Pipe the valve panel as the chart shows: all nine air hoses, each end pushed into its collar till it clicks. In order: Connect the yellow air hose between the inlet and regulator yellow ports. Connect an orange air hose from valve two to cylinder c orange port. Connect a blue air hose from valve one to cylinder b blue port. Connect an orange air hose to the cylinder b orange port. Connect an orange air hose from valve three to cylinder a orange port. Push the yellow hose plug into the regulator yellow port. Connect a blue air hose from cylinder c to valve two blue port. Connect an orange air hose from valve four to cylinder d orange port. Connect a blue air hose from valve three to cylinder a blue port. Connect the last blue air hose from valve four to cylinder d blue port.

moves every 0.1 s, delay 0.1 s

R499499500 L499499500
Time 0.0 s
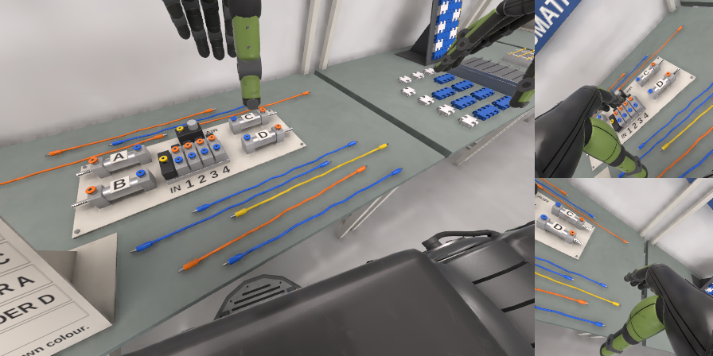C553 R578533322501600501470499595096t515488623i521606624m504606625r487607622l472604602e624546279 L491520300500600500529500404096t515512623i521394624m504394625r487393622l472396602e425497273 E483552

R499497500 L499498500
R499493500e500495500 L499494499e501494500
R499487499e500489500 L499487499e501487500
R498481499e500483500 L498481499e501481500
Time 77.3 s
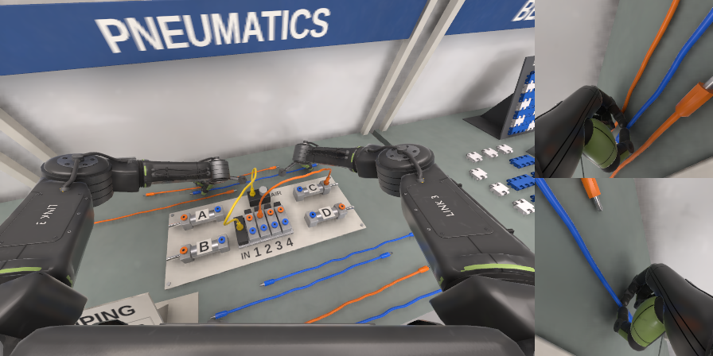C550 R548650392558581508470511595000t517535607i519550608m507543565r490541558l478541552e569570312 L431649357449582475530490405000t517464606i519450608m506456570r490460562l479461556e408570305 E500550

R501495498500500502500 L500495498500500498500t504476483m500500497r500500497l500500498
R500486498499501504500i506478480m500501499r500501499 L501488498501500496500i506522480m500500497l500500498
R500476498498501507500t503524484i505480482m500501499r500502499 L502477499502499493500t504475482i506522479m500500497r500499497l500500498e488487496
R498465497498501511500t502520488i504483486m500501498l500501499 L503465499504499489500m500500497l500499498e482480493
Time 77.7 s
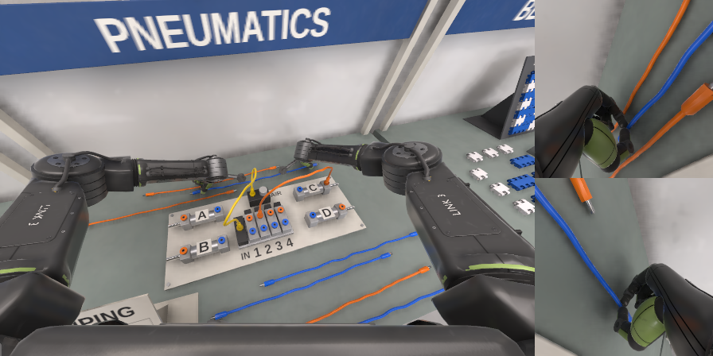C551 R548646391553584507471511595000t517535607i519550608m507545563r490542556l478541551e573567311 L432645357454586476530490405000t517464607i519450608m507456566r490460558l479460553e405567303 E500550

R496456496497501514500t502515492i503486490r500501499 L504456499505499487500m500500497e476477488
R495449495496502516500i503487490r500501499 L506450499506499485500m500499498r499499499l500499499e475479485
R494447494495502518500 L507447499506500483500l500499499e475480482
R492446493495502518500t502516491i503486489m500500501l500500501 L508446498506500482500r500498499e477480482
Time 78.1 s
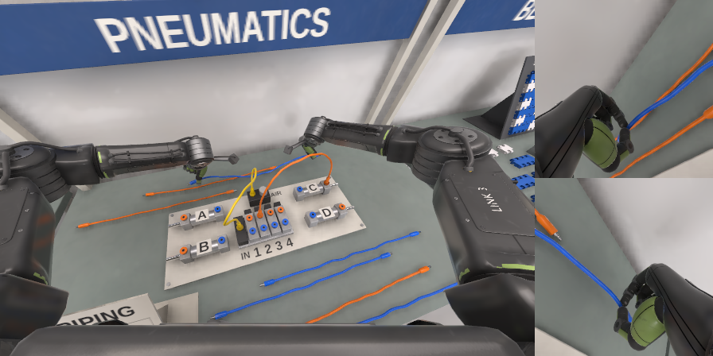C550 R545626389533595501470509595000t517535607i519550609m507545561r490544555l478542550e583556309 L435625357475595484529492405000t517464607i519450608m507455563r490459557l478459552e393558297 E500550

R491447491495502518500t503518489i504484487r500500501 L508447496506501482500
R490448488495501518500t503520487i505482485 L509449495506503483500
R490449486496501518500t503523485i505480483e515484492 L509450493505504483500
R489452483496501517500t503521487i505482485e514485492 L510453491505506483500
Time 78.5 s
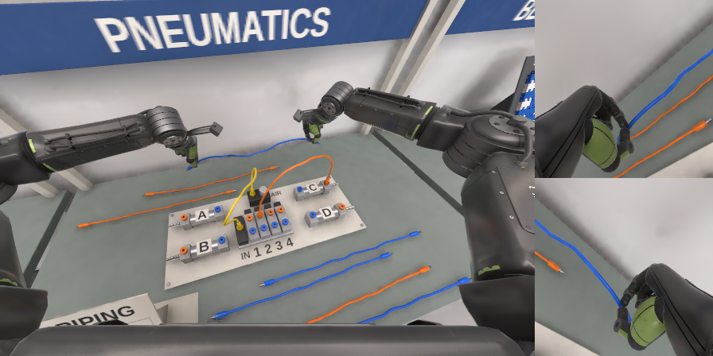C550 R539604385507600495470507595000t517535607i519550609m507545562r490544556l478542551e592549305 L439604356499600493523493403000t517464607i519450608m507455563r490457556l478458551e384551287 E500550

R488455480496501517500t503523485i505480483e514489491 L510455488504507483500
R486461476496500515500t504525483i506478481e514492490 L510461485503509485500
R485465473496500514500t504526481i506477479 L511466482502511486500
R485469470496500513500 L511472480502513486500
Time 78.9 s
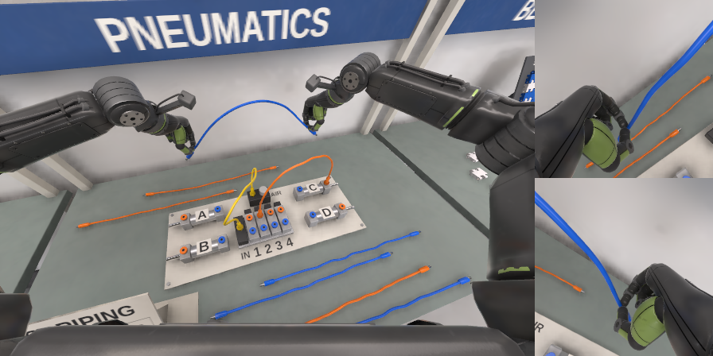C550 R532586375484598490469505595000t517536607i519550609m507545562r490544556l478542551e598544301 L445587350522598497509495401000t518464607i519450609m507455563r490457556l478458551e377549278 E500550

R485474469496499512500 L510478479501514487500
R485479467496499511500 L510484477500515489500
R484481467497499510500 L511489476499516490500
R484484466497499509500t504524483i506479481 L511495475498516490500
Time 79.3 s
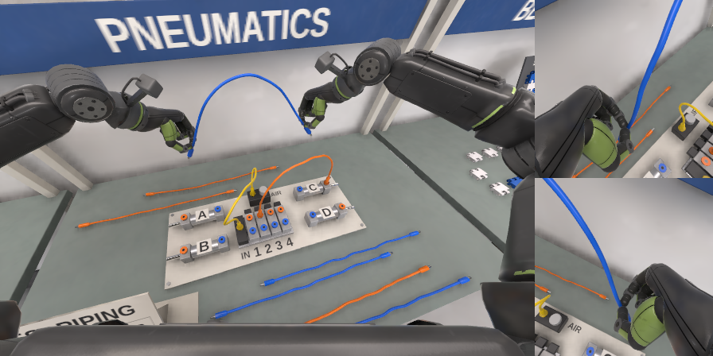C550 R525577362468594485467504594000t517536608i519550609m507545562r490544556l478542551e604544296 L450579341536593491486496401000t518464607i519450609m507455563r490457556l478458551e373550270 E500550

R484484466498499509500t504526481i506478479e511498490 L510499475498516490500
R485486465497499509500e510496490 L510503475498517491500
R485488465497499509500t504524483i506479481 L510506475498517491500
R484489465497499509500t503520487i505482485m500500499r499500499l501500499 L510510475497516491500
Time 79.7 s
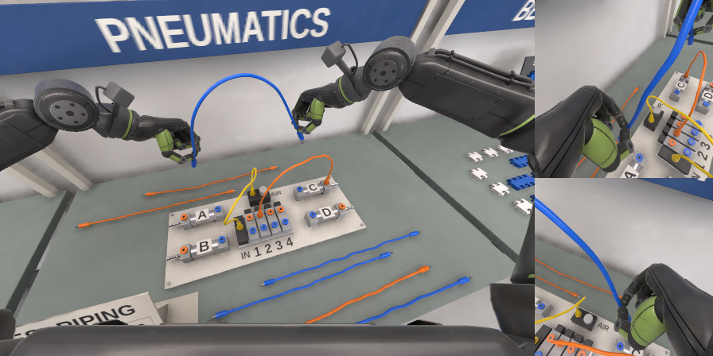C550 R517571347457588482466502594000t517536608i519550609m507545562r490544556l478542551e609543292 L454580330545587479461497408000t518464607i519450609m507455563r490457556l478458551e370553265 E500550

R484491465497499509500t502516491i503486489 L510513475496516492500
R484494466497499508500t502514492i503487490 L510517475496516492500
R484497466497499508500m500500501 L511519475496516492500
R482502465497499509500 L511521475495517492500
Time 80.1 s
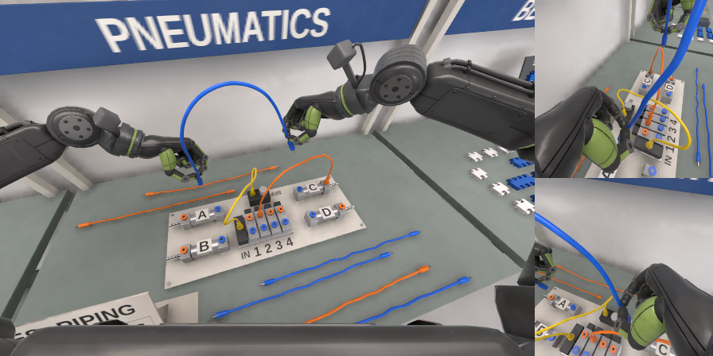C550 R509568333446582478465502594000t517535608i519550609m507545561r489543555l478542550e612544289 L459588320548580463441498420000t518464607i519450608m507455563r490457556l478458551e369557263 E500550

R481510466497499509500l500500501 L511522475494517493500e503509507
R480521468497499509500 L510523476494516493500e504509508
R480531471497499509500r500500501 L509523479494514494500e504509509
R481540475497499509500 L508520483494512495500e504511509
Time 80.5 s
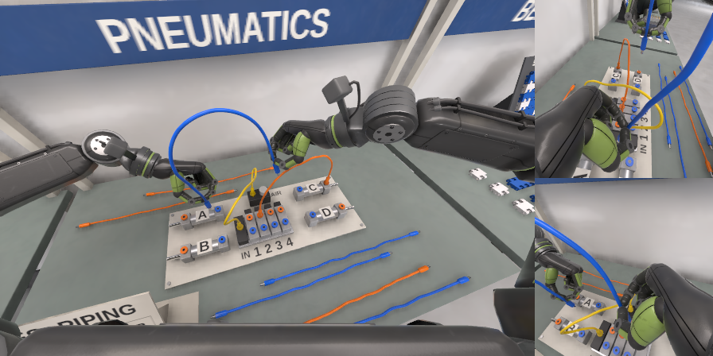C550 R500577320437573474463501593000t517535608i519550609m507545562r489543555l477542551e613550289 L463598309545571445423499436000t518464607i519450608m507455563r490457556l478458551e371561266 E500550

R482545479498499507500 L508516485495510496500
R483546483499500506500 L506514488496507496500
R484546487499500505500 L505513491497505497500
R485542489499500504500e489537503 L504512492497504498500
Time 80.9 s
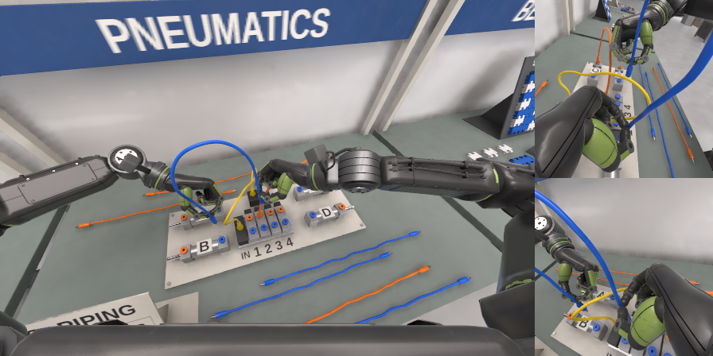C550 R492596313431566472463500593000t517535608i519550609m507545562r489543556l478542551e610566291 L465604304542564436416500445000t518464607i519450608m507455563r490457556l478458551e372566269 E500550

R487536491500500503500e488531502 L504512493498503499500
R489528493t502517490i503485488 L503512495
R491519495500500501500t502515492i503487490 L502510496
R496509498 L501505497500500500500
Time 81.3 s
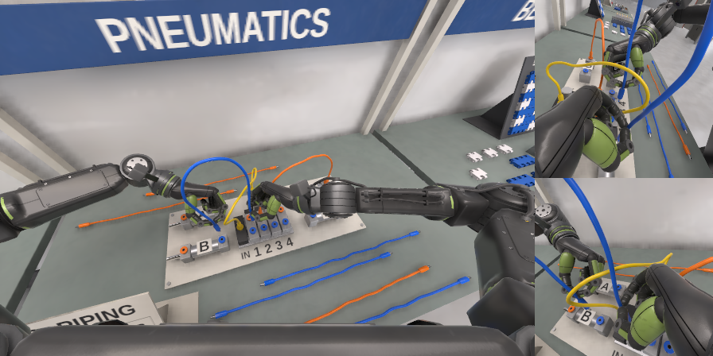C550 R487609310429564471462500593000t517535608i519550609m507545562r489543556l478542551e606577291 L466609302541563434415500447000t518464607i519450608m507455563r490457556l478458551e373568269 E500550

R499502499
hold
hold
hold
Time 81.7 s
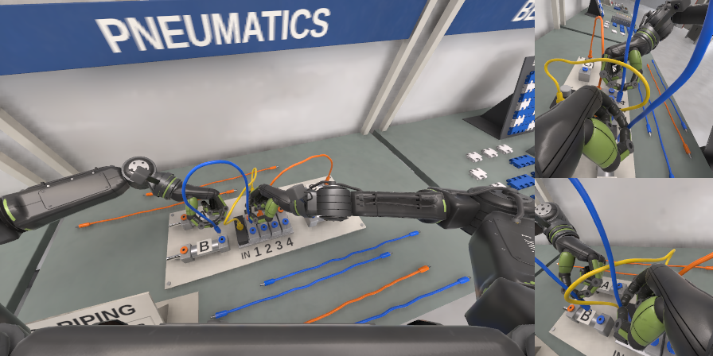C550 R487610310429564471462499593000t517535608i519550609m507545562r489543556l478542551e606578291 L466610302541562433415500447000t518464607i519450608m507455563r490457556l478458551e373568269 E500550

hold
R500507499502500499500 L500510500502500503500
R499514499504500498500 L500521500504500506500
R499518499504500498500 L500526500504500506500
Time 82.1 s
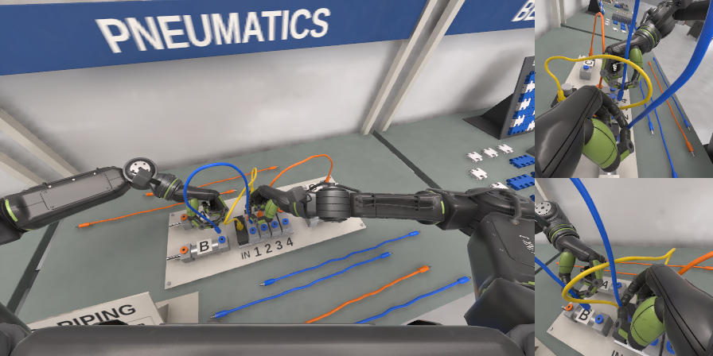C550 R486613310430566473462498593000t517535608i519550609m507545562r489543556l478542551e605581291 L466615302538566435415498447000t518464607i519450608m507455563r490457556l478458551e374569270 E500550

R499518500504501498500 L499524499503501505500
R499518499503501498500 L499516499502500504500
R499516499503500499500
R500510499 L501499499
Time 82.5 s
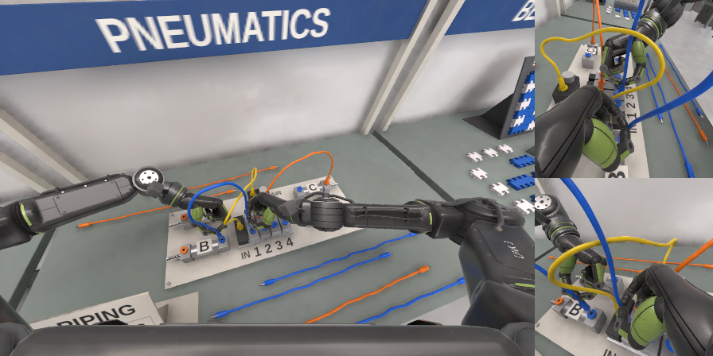C550 R486621311431569477463494593000t517535608i519550609m507545562r489543556l478542551e603587289 L465622302535569437415495448000t518464607i519450608m507455563r490457556l478458551e375571271 E500550

hold
hold
hold
hold
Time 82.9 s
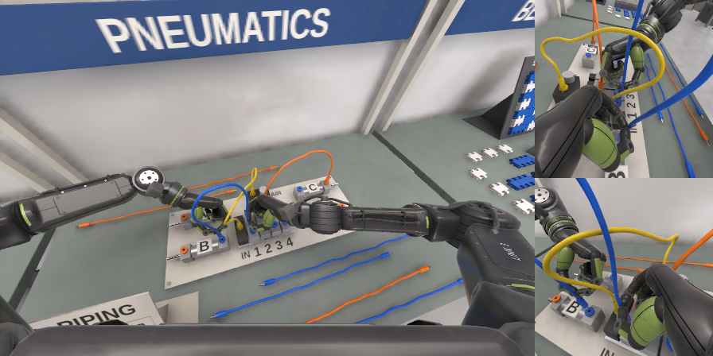C550 R486622311431569477463494592000t517535608i519550609m507545562r489543556l478542551e603587289 L465622302535570437415495447000t518464607i519450608m507455563r490457556l478458551e375571271 E500550

R500502500 L500501498
R500504500 L500504498
R501505500 L500505498
R501504499 L501504499
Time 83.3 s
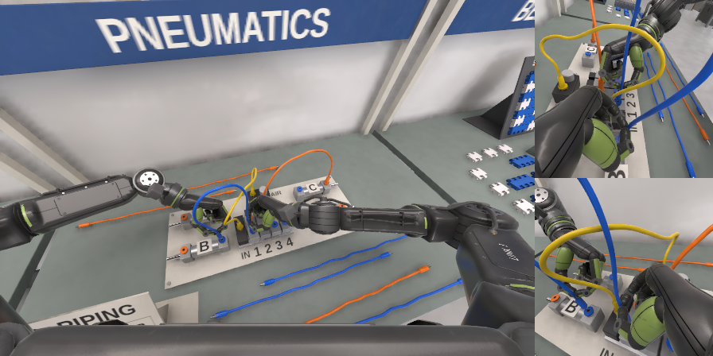C550 R486624311431569477463494592000t517535608i519550609m507545562r489543556l478542551e603588289 L465623302535570437415495447000t518464607i519450608m507455563r490457556l478458551e375571271 E500550

R501506499 L501506499e502501503
R500507499 L501509499e502502503
R500505499 L500506499e501500502
R501503499t502517490i504485488
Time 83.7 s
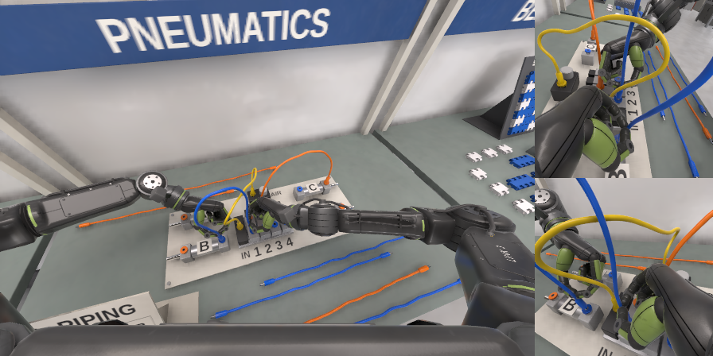C550 R485626311431569477462493592000t517535608i519550609m507545562r489543556l478542551e603590288 L465626302535570437415495448000t518464607i519450608m507455563r490457556l478458551e375572272 E500550

Rt502519488i504483486 L500501499500500500500
Rt503521486i505481484
R501502499500500499500t504525483i506479481l501499500 L500501500501500500500
R504504500501500495500t504527481i506477478 L500502502506500503500
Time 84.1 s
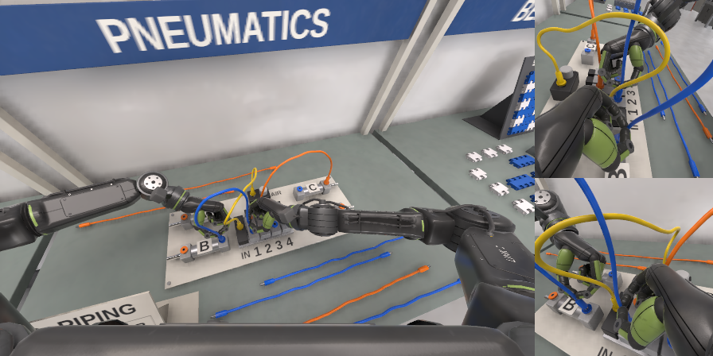C550 R486626311431569477462493592000t517535607i519550609m507545562r490543556l478542551e603589288 L465626302535570437415496448000t518464607i519450608m507455563r490457556l478458551e375572272 E500550

R506507500503501491500 L501504503510501506500
R505509500504501489500i506477479e495495508 L501506501513501508500
R502509499504501490500t504526481e492496510 L501508499512501508500
R501510500502501493500e494500506 L499509499508500505500
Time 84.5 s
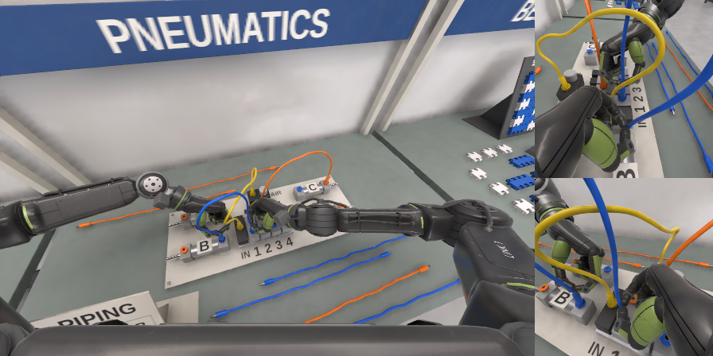C550 R487628312440578481462493592000t517536607i519550609m507545562r490543556l478542551e601587292 L465628304527582449415496448000t518464607i519450608m507455563r490457556l478458551e374569272 E500550

R502512500 L499510499
R501509500500500499500 L499508499
L500507499
Li506522480
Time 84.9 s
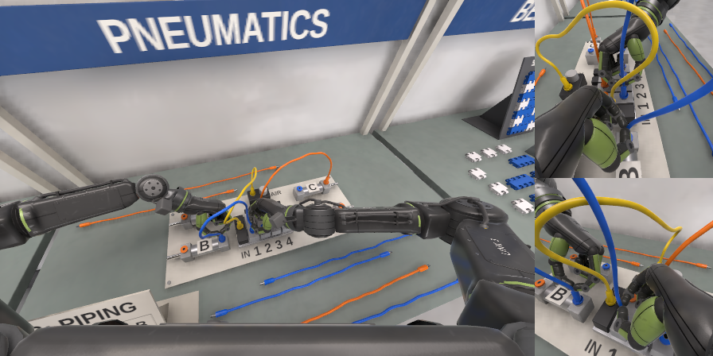C550 R487629312442579482462493592000t518536607i519550608m507545562r490543556l478542551e600587292 L465629305526584452415496448000t518464606i519450608m507455563r490457556l478458551e374569272 E500550

hold
hold
hold
hold
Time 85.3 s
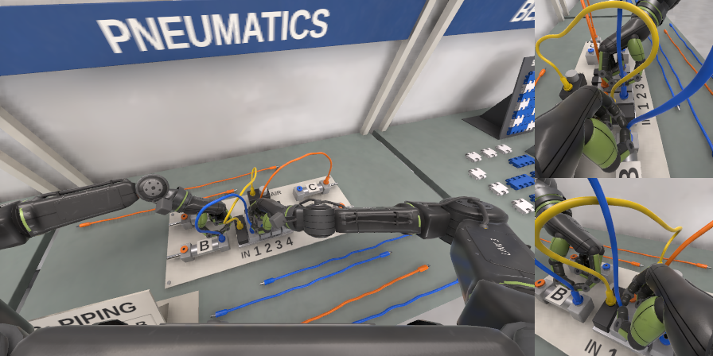C550 R487629312442579482462493592000t518536607i519550608m507545562r490543556l478542551e600587292 L465629305526584452415496447000t518464606i519450608m507455563r490457556l478458551e374569272 E500550

hold
R500501500 L500498498
R500494500 L500491497
R499493499 L501493497
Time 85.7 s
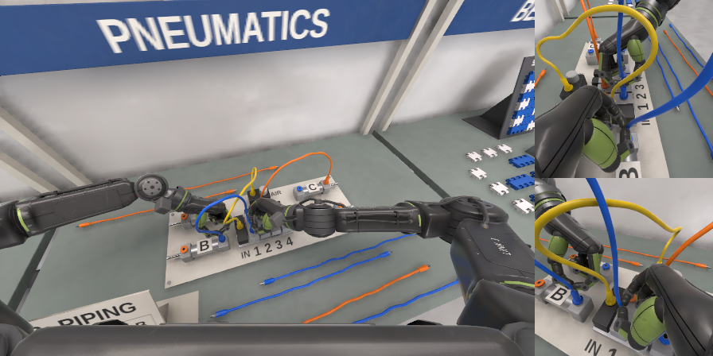C550 R487628312442580482463494593000t517536607i519550609m507545562r490543556l478542551e600586292 L465627304525584452415496448000t518464607i519450608m507455563r490457556l478458551e374568271 E500550

Lt503476483i505521481
Rt503524483i505479481 Lt503475482i506522480
Rt504526480i506477478 Lt503474481i506522479
hold
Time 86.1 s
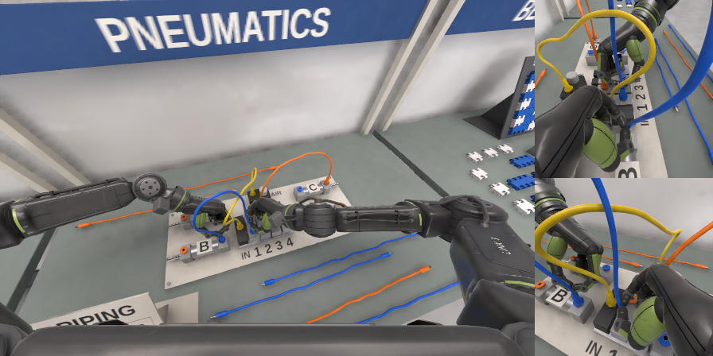C550 R487627311442580482463494593000t517536608i519550609m507545562r490543556l478542551e600587292 L465627303526584451415496448000t518464607i519450609m507455563r490457556l478458551e374568270 E500550

hold
hold
hold
hold
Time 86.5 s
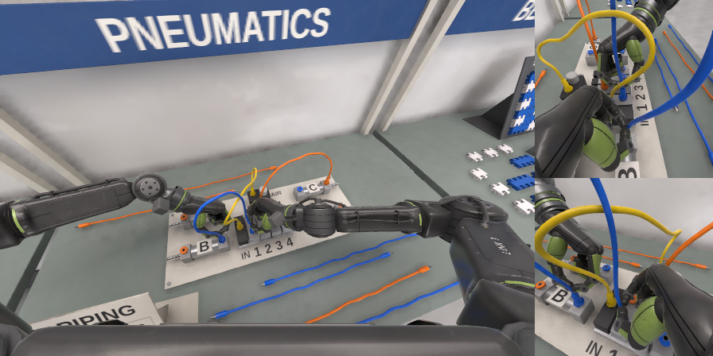C550 R487627311442580482463494593000t517536608i519550609m507545562r490543556l478542551e600587292 L465627303526584451415496448000t518463608i519450609m507455563r490457556l478458551e374568270 E500550

hold
R501497500t504524486i505479484m500499501 L501497500t503476486i505521484r499500500
R503495500t502506508i500498508m500499505r500498503l500500502 L500495501t501495508i499502507m500502503r500501504l500500502
R507491502t499470518i495538518m499499508r500498507l501497505 L498490504t499531518i495463518m500501508r500502508l501503505
R510486503t500455513i495552513r500498508l501498507 L495486508t500547513i494445511m500501509r500501506l501502507
R515482504t500451504i497553502m499500507 L492482512500500501500t500550505i497448503
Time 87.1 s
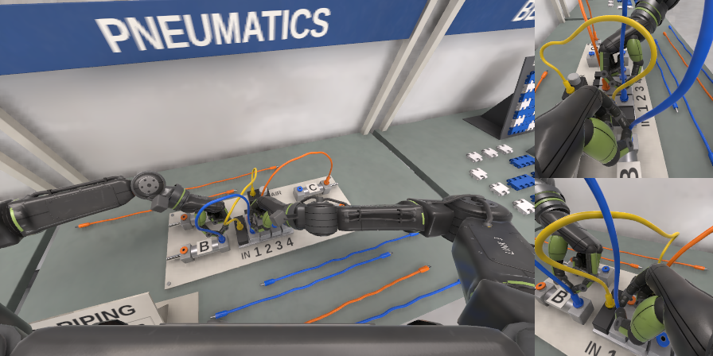C550 R488625312442580482463494593001t517534618i518556620m507544567r490541559l478541553e601585292 L465625304526584452415496448000t517465617i517445620m507457566r490459560l478459553e374568270 E500550

R520477507500500499500t498473497i500525496m500500507r500499503l500500503 L490477517t498527497i501475496m499500504r500500502l500500503
R523473509t498491498i501507498m500500506r500500502l500500502 L489472519t498509498r500500502l500500502
R524471509m500500504 L488471520r500500502
R522473508m500500501r500500501e518470491 L489473519t499499500m500500501r500500502
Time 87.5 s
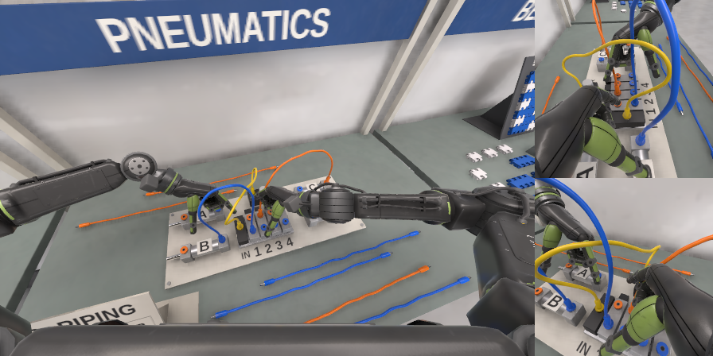C550 R497614315443580482463494593073t515487623i515606624m506544576r490540565l478539559e610572289 L460614312525584452415496447073t516513623i515394623m506457574r490459564l479461559e374564271 E500550

R518477506m500500498e514474492 L491478515r500501501
R510487503 L495487508r500501501
R504495500
L500499499
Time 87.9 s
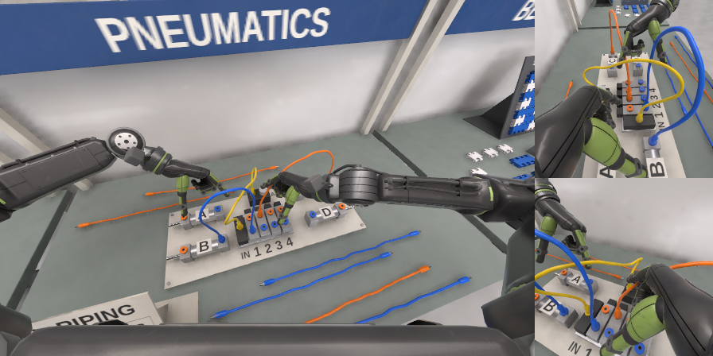C550 R503607317443580482463494593073t515487623i515606624m506544575r490540566l478539560e614565287 L456606318525584452415496448072t515512623i515394623m506457574r490460566l479461559e374562273 E500550

L500499499
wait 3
Ri501500500m500500506r500499502
Ri503500500m499506525r500497515l502497508
Ri505500500m498531544r498516544l500503531
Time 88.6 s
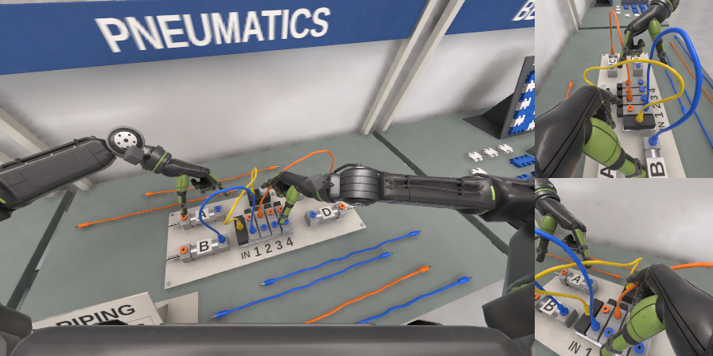C550 R503606318443580482463494593072t515487623i516605624m506543578r490539568l478539560e614565287 L456606318525584452415496448072t515512623i515394623m506457574r490460566l479461559e374562273 E500550

Rm498556543r496547553l496531547
Ri503503499m499551524r498561538l491561535
Rm500536506r500547512l492557513
Ri501505498m501522498r501522499l497532497
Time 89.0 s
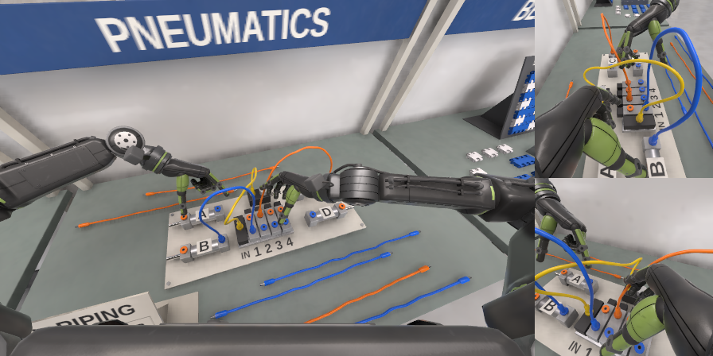C550 R503607317443580482462494593096t515487623i521602625m504596626r487588624l472580610e614565287 L456606318525584452415496448072t515512623i515394623m506457574r490460566l479461559e374562273 E500550

Rm501516498r500513498l501512495
Ri500504499m501511498l501506497
Rm500505499
R500495499m500496501 L500497500
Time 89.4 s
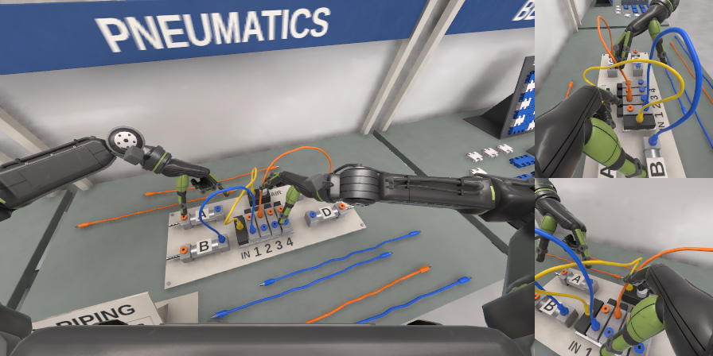C550 R503607318443580482462494593096t515487623i521603625m504614624r487606622l472601604e614565287 L456606318525584452415495448072t515512623i515394623m506457574r490460566l479461559e374562273 E500550

R500485499m500492501l500502499 L498492503
R501474500500500499500i500502499m500492501 L496485506e500492502
R502463501m500495500 L495479509501500501500
R502454503501501498500m500497500 L492473512502499502500
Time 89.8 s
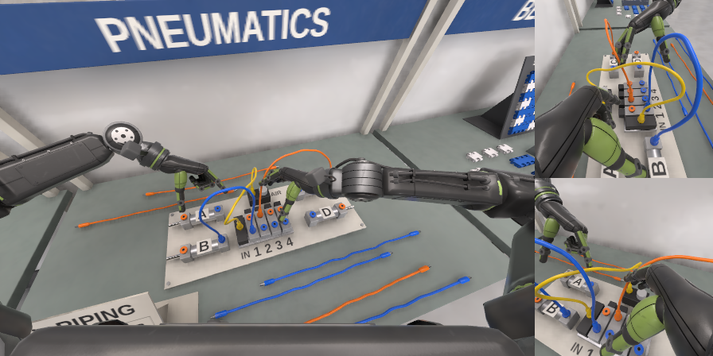C550 R503599318443580482463495593096t515487623i521606624m504607625r487607622l472605602e614559287 L455602320525584452415496447072t515512623i515394623m506457574r490460566l479461559e374560273 E500550

R504448506502502496500i499500500 L489467516504497503500
R506446509502502493500m500500501e495462504 L486463519505495504500
R508448514503503490500m500501500e491460505 L484459522507494506500
R510453518503504488500i500499500e487463506 L482458524509492508500
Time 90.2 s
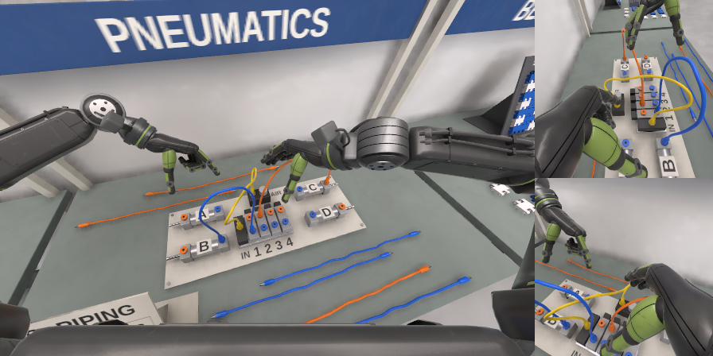C550 R505580321447584485465495593096t515487623i521607624m504605625r487607622l472605602e613549288 L450590326524587457418495444072t515512623i515394623m506457574r490460566l479461559e374556274 E500550

R513461521503505486500m500501500 L480459526511491509500
R514469523503505484500 L480461525512490510500
R515478525504505484500 L481464524512489511500
R515485524504505484500 L482468522511490512500
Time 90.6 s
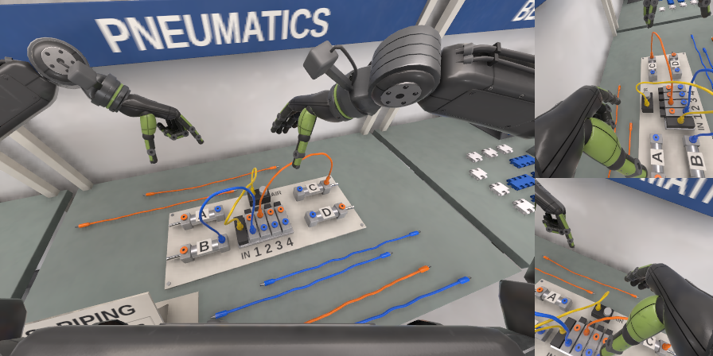C550 R511563331467594492471498596096t515487623i521605624m504606625r487607622l472605602e606532292 L441572339516596476428495431072t515512623i515394623m506457574r490460566l479461559e376547276 E500550

R514491522503504485500 L485473519509491512500
R512495518502504487500 L488478515507492510500
R510498514502503490500 L491484511506494508500e504487503
R507498509501502493500 L494489507504496505500
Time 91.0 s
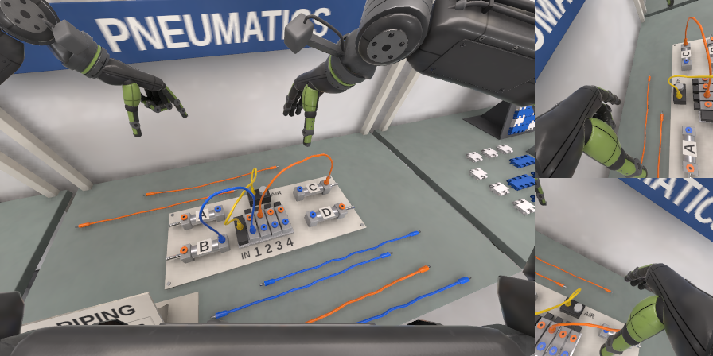C550 R517560340487599497477500597096t515487623i521605624m504606625r487607622l472605602e600527294 L433561348503599489439493421072t515512623i515394623m506457574r490460566l479461559e378542278 E500550

R504499504 L498493503503498503500
L500498500
R501499499501500500500
hold
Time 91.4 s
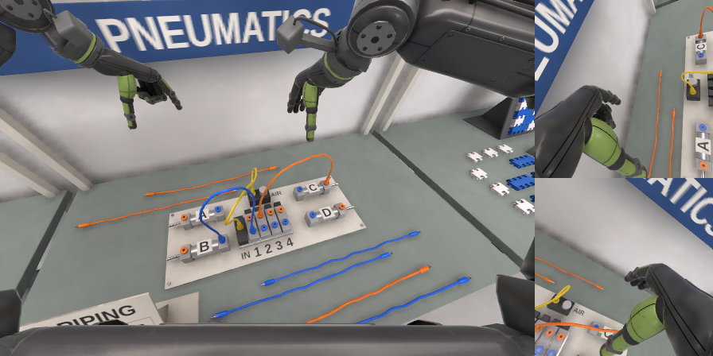C550 R519560343491600497478501598096t515487623i521605624m504606625r487607622l472605602e599526294 L432560350499600492441493419072t515512623i515394623m506457574r490460566l479461559e378541278 E500550

hold
hold
hold
L501499498
hold
L502498498
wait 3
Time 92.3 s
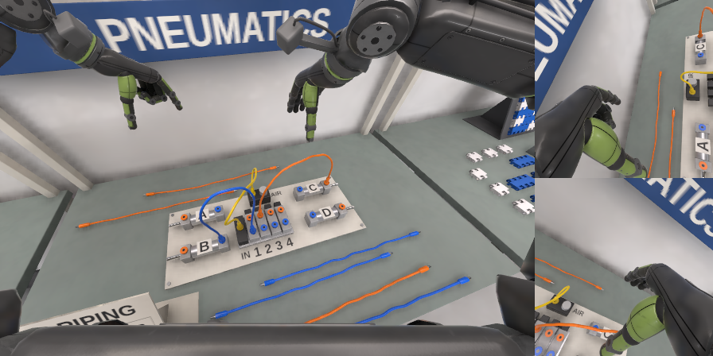C550 R518560343491600498478500598096t515487623i521605624m504606625r487607622l472605602e599526294 L432560349499600492441493420072t515512623i515394623m506457574r490460566l479461559e378541278 E500550

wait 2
B503498508
B508494523
B515489541
B520486554
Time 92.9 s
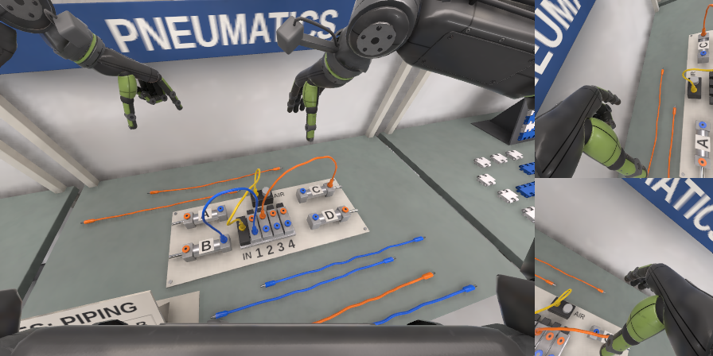C550 R519559343491600498478500598096t515487623i521605624m504606625r487607622l472605602e600526296 L432559350500600492441494420072t515512623i515394623m506457574r490460566l479461559e379541279 E500550

B523484562
B524484564
B522485559
B517488547
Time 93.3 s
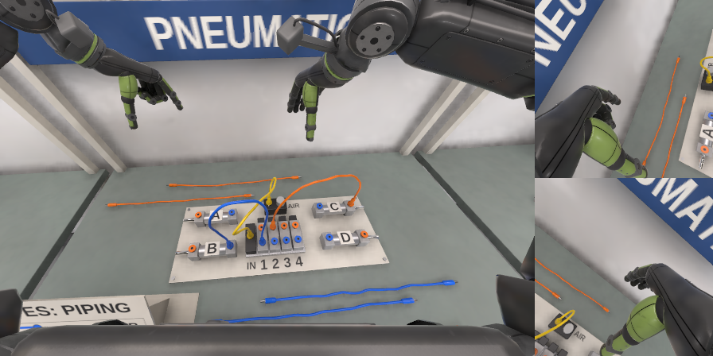C551 R518560343491600497478501598096t515487623i521605624m504606625r487607622l472605602e599526294 L432560349499600492441493420072t515512623i515394623m506457574r490460566l479461559e378541277 E500550

B511492530
B505497513
hold
hold
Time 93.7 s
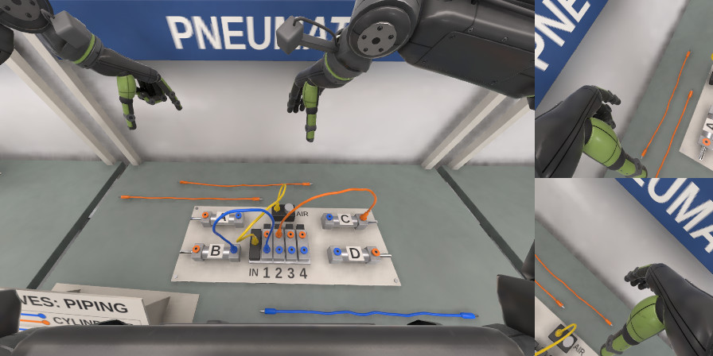C550 R518560342491600498478500598096t515487623i521605624m504606625r487607622l472605602e599526294 L432560349499600492441493420072t515512623i515394623m506457574r490460566l479461559e378541277 E500550

hold
L501500501
hold
hold
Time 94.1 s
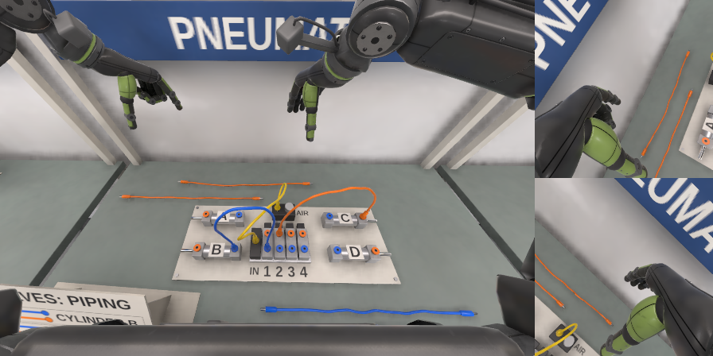C550 R518560343491600498478500598096t515487623i521605624m504606625r487607622l472605602e599526294 L432560349500600492441493420072t515512623i515394623m506457574r490460566l479461559e378541278 E500550

hold
L501498497500500500500
hold
L501499499
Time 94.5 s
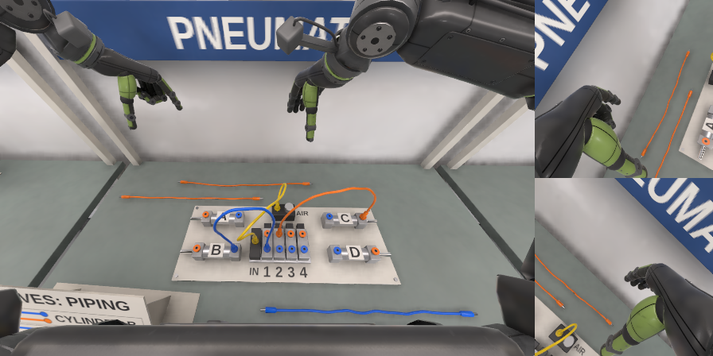C550 R518560342491600498478500598096t515487623i521605624m504606625r487607622l472605602e599526294 L432560349500600492441493420072t515512623i515394623m506457574r490460566l479461559e378541278 E500550

hold
hold
Rm500493500r500498500
Ri498500500m500470495r500479501l501492504
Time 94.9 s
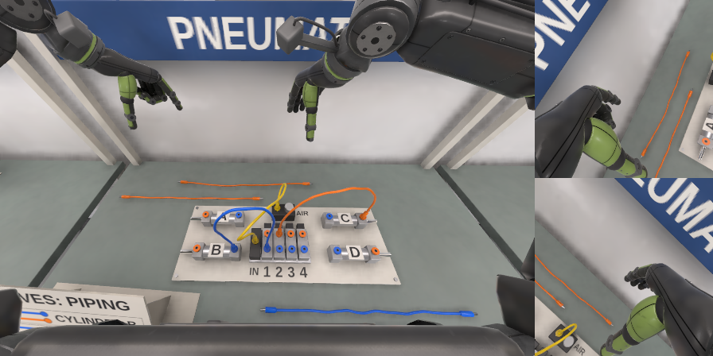C550 R518560343491600498478500598096t515487623i521605624m504605626r487607622l472605602e599526294 L432560349500600492441493420072t515512623i515394623m506457574r490460566l479461559e378541278 E500550

Ri496500500m501446475r501448487l503463506
Ri495500500m502448459r502438457l507439486
Rm502469457r503458447l506445457
Rr502485460l505473453
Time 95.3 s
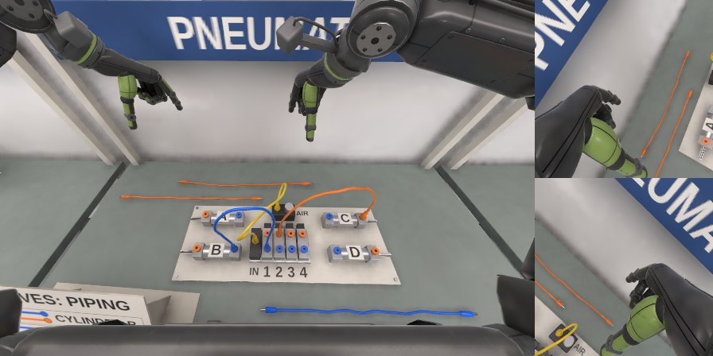C550 R518560343491600498478500598075t515487623i516606624m505548594r489545595l476552600e599526294 L432560349500600492441493420072t515512623i515394623m506457574r490460566l479461559e378541278 E500550

Rl501496472
Rm500500496r500500495l500501493
Rl500500498
hold
R502501501500500498500t500512502i500484501l500501498 L499500501501499501500t500485501i500518500
